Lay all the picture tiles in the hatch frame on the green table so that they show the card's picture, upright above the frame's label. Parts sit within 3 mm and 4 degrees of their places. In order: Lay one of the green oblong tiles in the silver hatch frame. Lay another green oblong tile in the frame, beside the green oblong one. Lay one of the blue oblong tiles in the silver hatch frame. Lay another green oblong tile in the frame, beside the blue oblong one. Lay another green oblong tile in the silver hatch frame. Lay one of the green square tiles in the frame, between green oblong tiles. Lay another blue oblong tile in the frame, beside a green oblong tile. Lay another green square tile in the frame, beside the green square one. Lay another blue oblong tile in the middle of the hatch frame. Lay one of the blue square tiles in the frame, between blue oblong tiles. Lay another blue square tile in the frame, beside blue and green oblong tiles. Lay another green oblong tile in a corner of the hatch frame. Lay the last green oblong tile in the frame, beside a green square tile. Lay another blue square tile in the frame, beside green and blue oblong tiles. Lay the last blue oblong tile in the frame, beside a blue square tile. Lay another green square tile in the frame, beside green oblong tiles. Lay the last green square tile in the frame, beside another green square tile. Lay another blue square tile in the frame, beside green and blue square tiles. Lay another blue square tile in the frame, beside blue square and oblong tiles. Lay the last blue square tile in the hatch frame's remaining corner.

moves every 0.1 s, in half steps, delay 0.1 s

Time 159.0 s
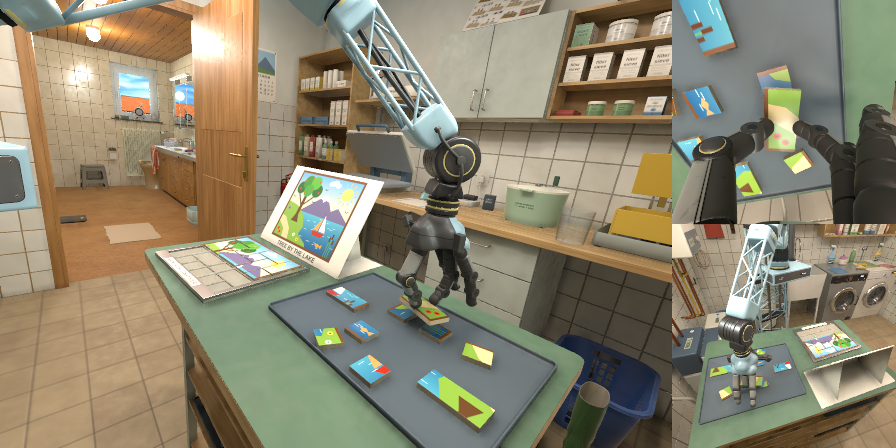C515 R551572395501600500593499536024t500475676i530606672m500522678r470595676e467427389

R409496544500520502500
R409496544500520502500
R409496544498520500500
R408496546498520500500
R408496546500520502500
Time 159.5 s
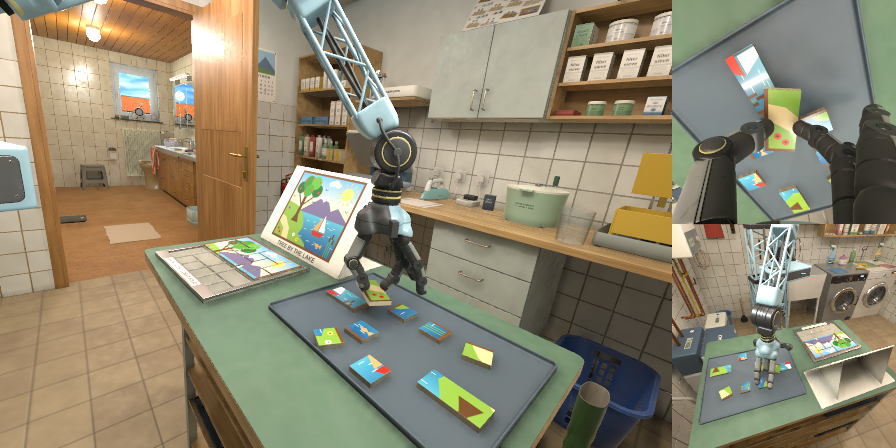C515 R524571408501600500599499516024t500475676i530606672m500522678r470594676e450413401

R409496544500520502500
R409498544500520502500
R408500546498520502500
R410498546498520500500e442480543
R409498544500520500500e441482541
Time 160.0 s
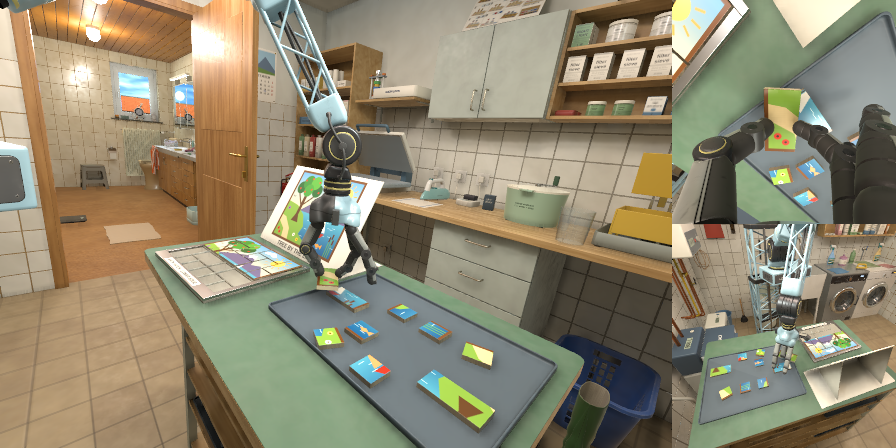C515 R499571420500600500600500496024t500475676i530606672m500522678r470594676e435405411

R409500544500520502500
R409500544500518502500
R411500545498518502500
R410500546498520502500
R409500544500520500500
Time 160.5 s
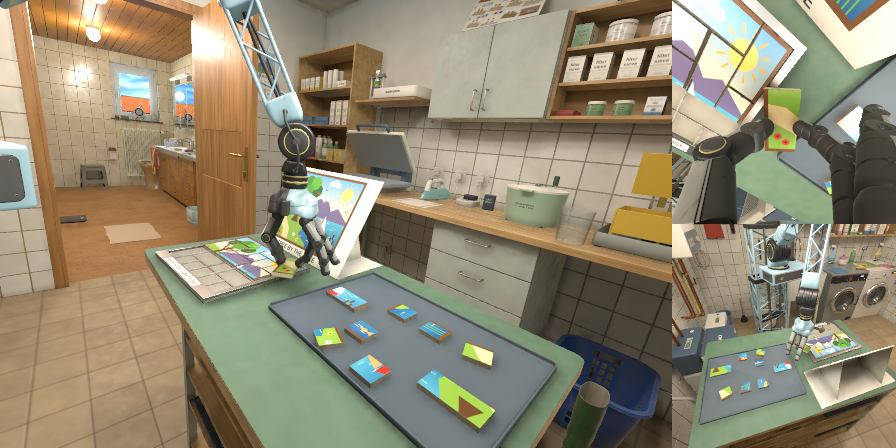C515 R475571433500600500597500478024t500475676i530606672m500522678r470594676e419401420

R409500544500520500500
R409502544500520500500
R410504546500520500500
R409502544500520502500
R409502544500520502500
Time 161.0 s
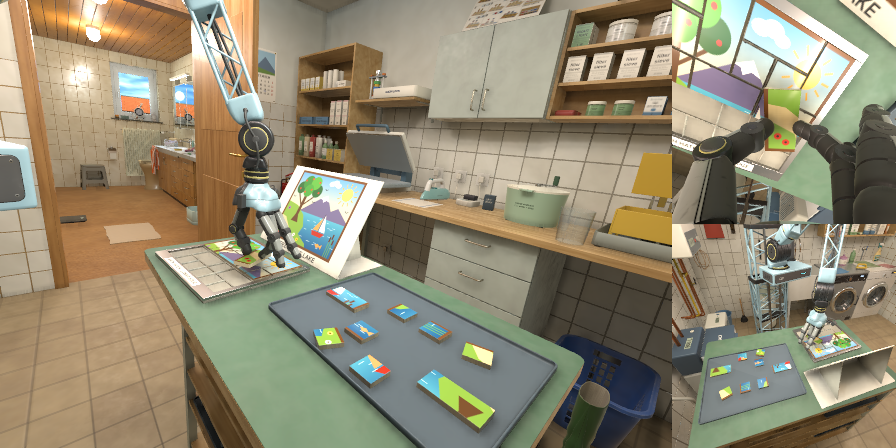C515 R450572445500600500591500459024t500475676i530606672m500522678r470594676e402399428

R409504544500520500500
R410504546500520500500e416504530
R409504544500520500500e416506528
R409504544500520500500e419506523
R409506544500520500500e423508521
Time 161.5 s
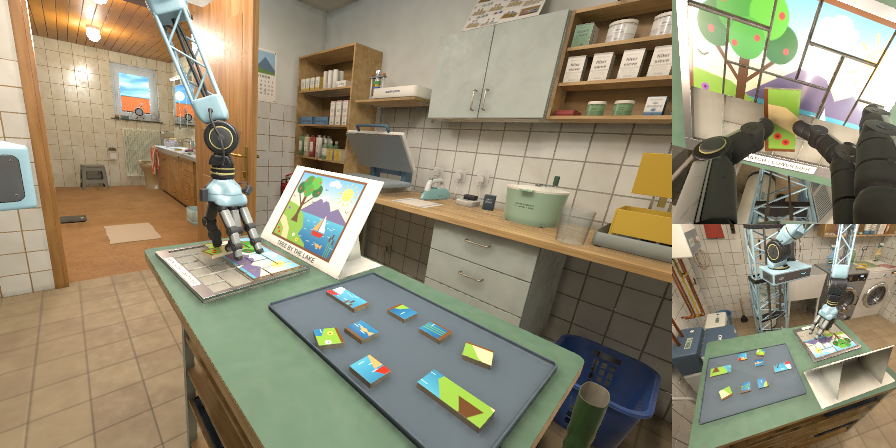C515 R425573457500600500582500442024t500475676i530606672m500522678r470594676e380399435

R409508544500520500500
R413510543500518500500
R426510536500516502500
R443508529500512502500
R461506518500508500500
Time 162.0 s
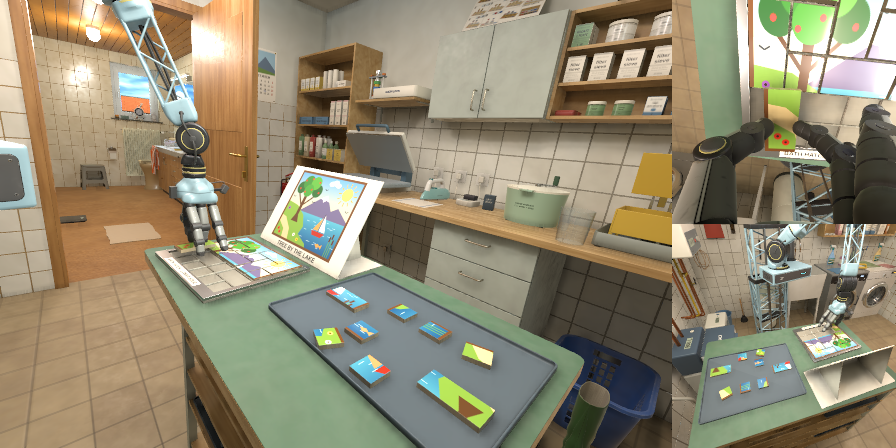C515 R405575466500600500572500430024t500475676i530606672m500522678r470594676e364402439

R476504511500506500500
R489502506
hold
hold
hold
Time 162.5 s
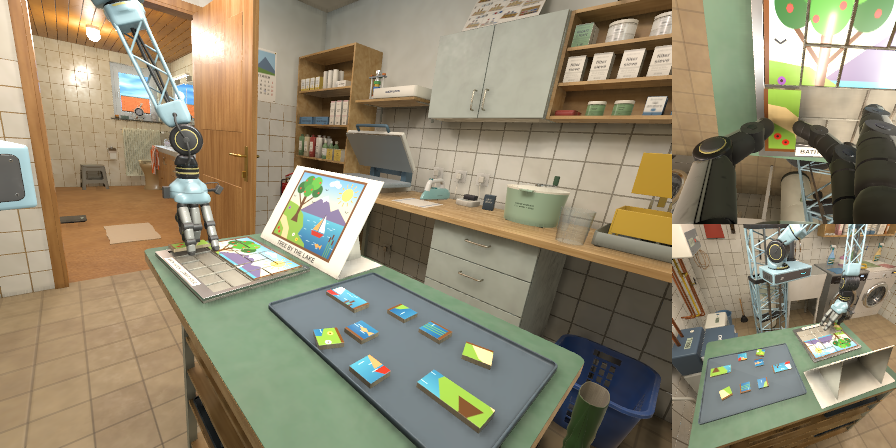C515 R401576469500600500569500428024t500475676i530606672m500522678r470594676e358403440

R500506500
R500514500
R500516500
R500514500
R500510500
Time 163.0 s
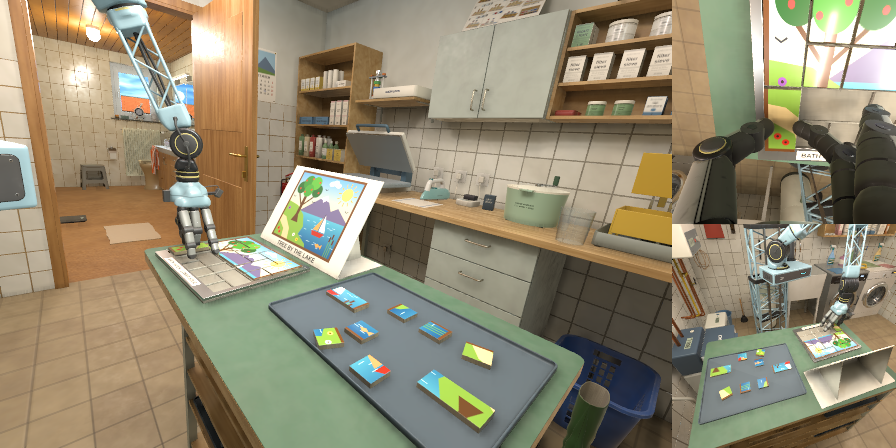C515 R401579469500600500569500428024t500475676i530606672m500522678r470594676e360405441

R502508500i500502498r500501500
Rt500505498i500505496m500493497r500508496
Rt500500499i500514489m500500499r500520489
Rt500496500i500515489m500505500r500522487
Rr500521486
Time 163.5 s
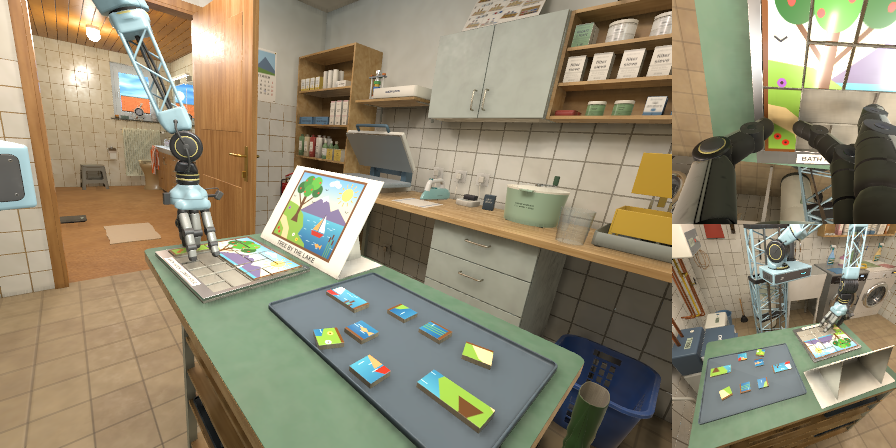C515 R401580469500600500569500428025t500474675i530611668m500522677r470611668e361406442

Rt500496501i500508494m500505501r500514489
Ri500505496
Rt500499500i500505496
Ri500505496
Ri500505496
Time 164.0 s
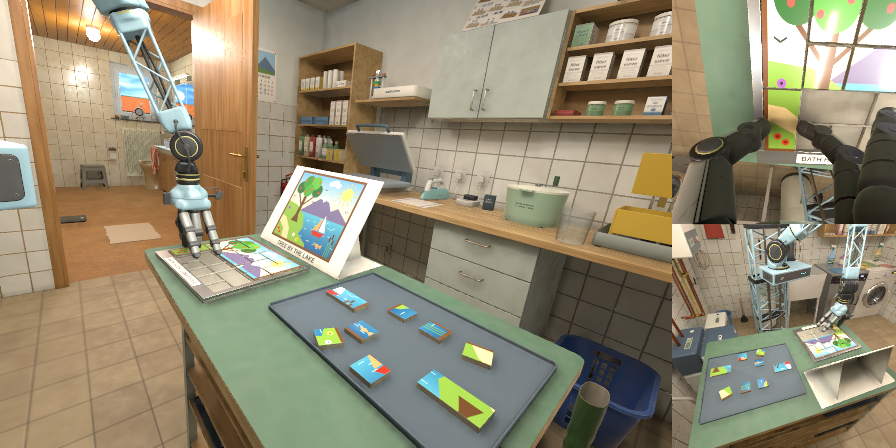C515 R401580469500600500569500428033t500471676i530619662m500527678r470624657e361406442

Ri500505496
R500498500i500504496
R500492500
R503482495i500503497
R521476481500494500500
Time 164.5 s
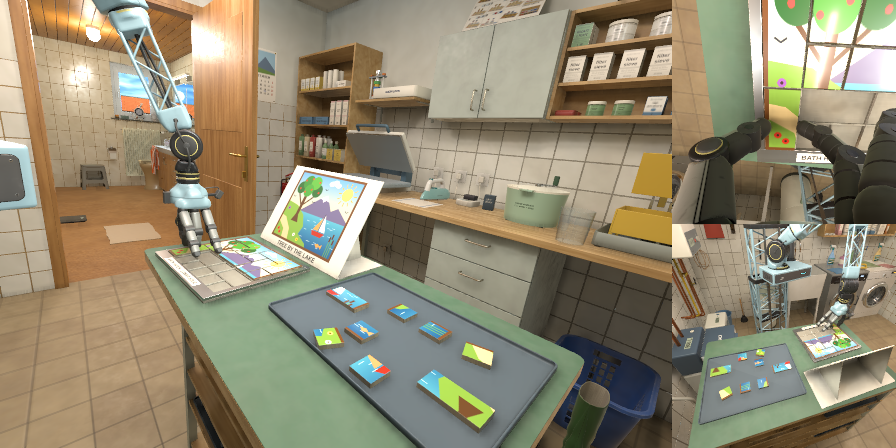C515 R401579468500600500569500428033t500471676i530621660m500527678r470625657e360405441

R544472464500486500500i500503497
R572472444500478500500i500504496
R592474425500474500500
R598480420500474502500
R596484422500474500500e594480462
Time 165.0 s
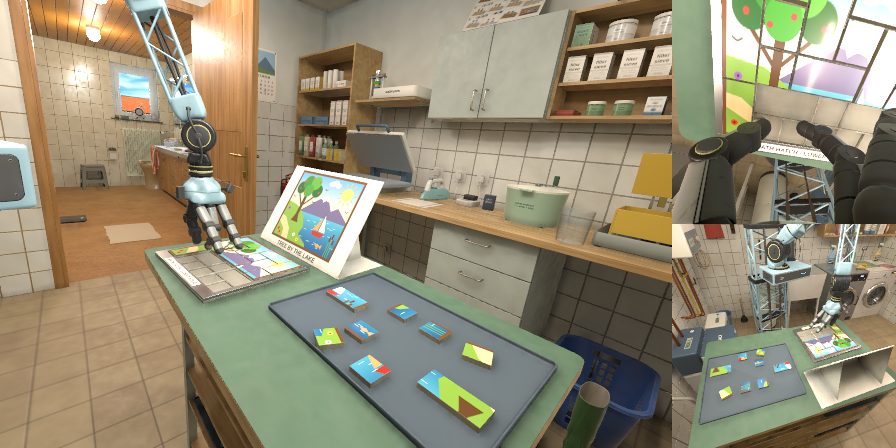C515 R421572453500600500582500443033t500471676i530621660m500527678r470625657e381396432

R594488423500474500500e579488467
R594490423500474500500e580490465
R594494421498474500500e585492459
R594494423498474500500e587494455
R594494425500474500500e582496452
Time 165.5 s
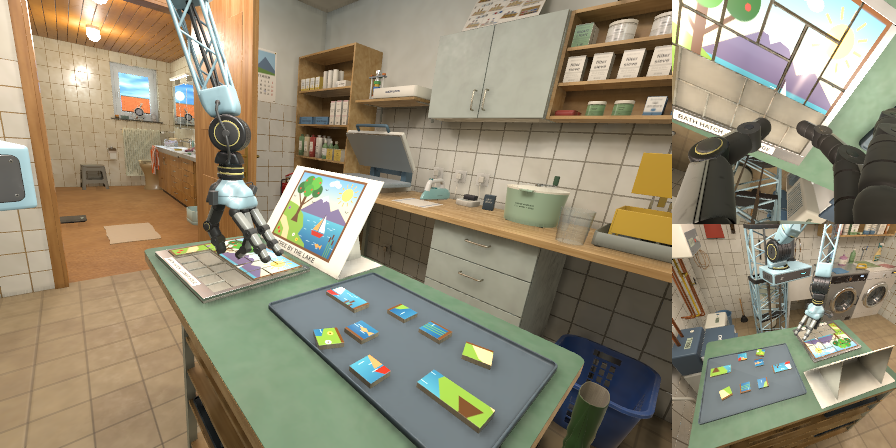C515 R446569432500600500594500466033t500471676i530621660m500527678r470625657e404393421

R594496423500474500500
R596496420500474498500
R599496420500472498500
R601498417500472500500
R603500417500472500500
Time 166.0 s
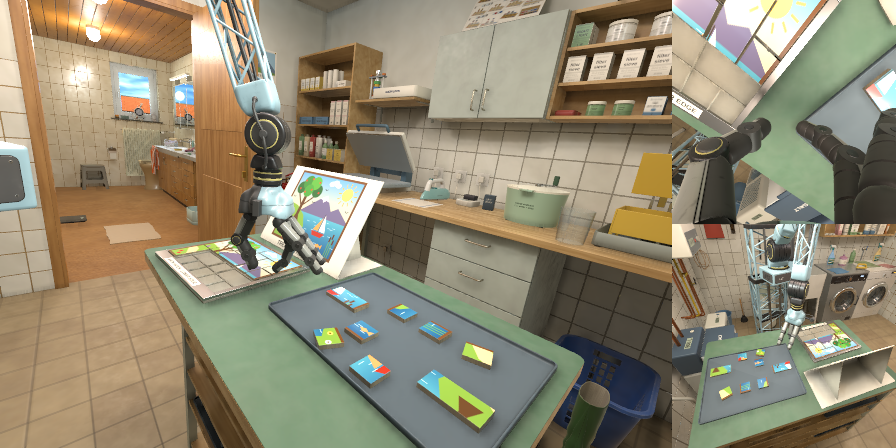C515 R473569410500600500600500491033t500471676i530621660m500527678r470625657e426394405

R605502414500472500500
R605502414500472500500
R603502415500472498500
R605502416500472498500
R603504415500472498500
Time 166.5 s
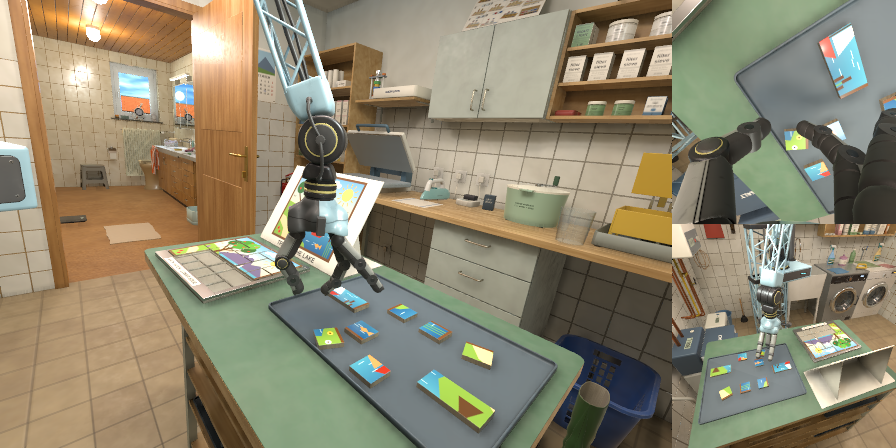C515 R501569387500600500598500519033t500471676i530621660m500527678r470625657e445399388

R605506414500472500500e561532440
R605508414500472500500e559536440
R603510417502472498500e559538439
R603512417502472498500e556542435
R603512415500472498500
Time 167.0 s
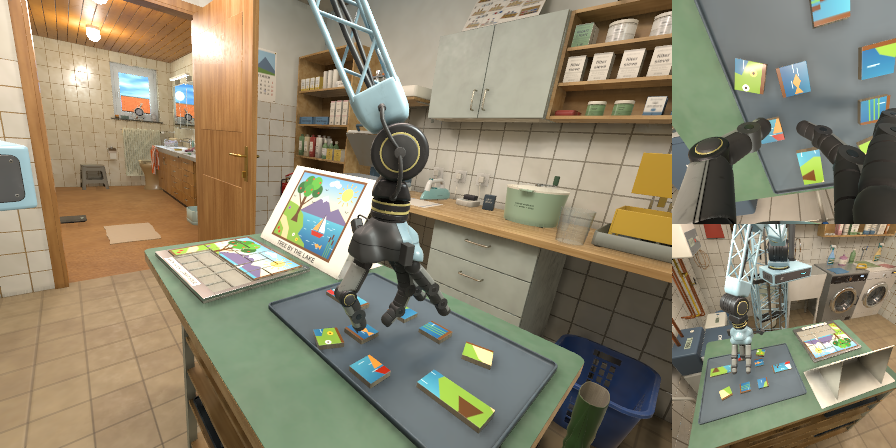C515 R529572364499600500590501544033t500471676i530621660m500527678r470625657e462409372

R599516418500472498500
R589518428502474498500
R573518440502480498500
R551514459500486498500
R528510478500492498500
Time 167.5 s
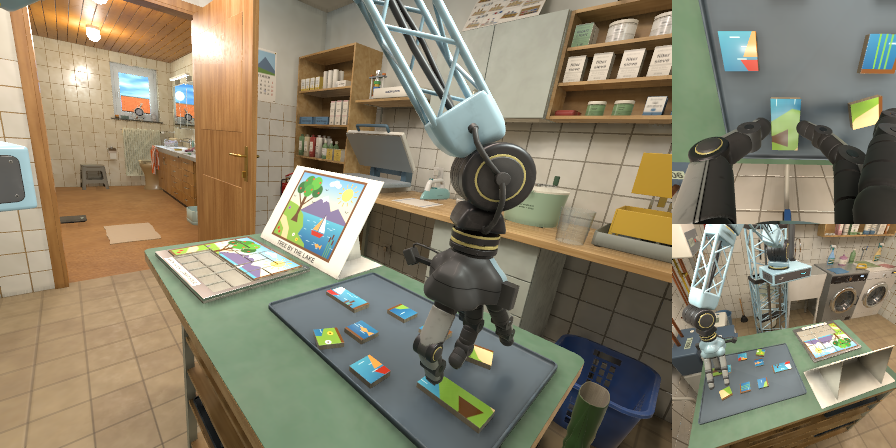C515 R550576347499600500579501562033t500471676i530621660m500527678r470625657e472420358

R512504491
hold
hold
hold
hold
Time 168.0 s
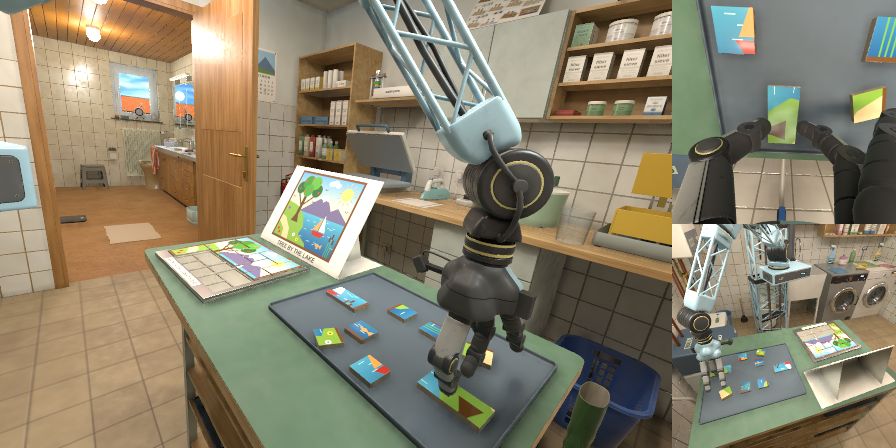C515 R553577345500600500577500564033t500471676i530621660m500527678r470625657e474423356

R500512500
R500522502
R500526500
R500518500
R500512500
